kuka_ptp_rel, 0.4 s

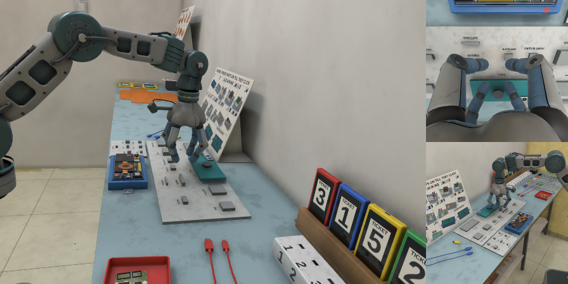R joints 54 -53 36 69 0 75 -25, 625 -144 71, -1 0 -100, 91 41 -1, 50, tips 0 -35 157, 34 0 158, 0 35 157, -35 0 158. Torso joints 430. Camera 178 -834 389, 60 74 -31, 80 -60 11

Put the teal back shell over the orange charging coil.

PTP_REL {A1 -12.29, A2 17.20, A3 11.90, A4 -19.64, A5 0.61, A6 7.69, A7 -5.53}
GRIP(50.2)
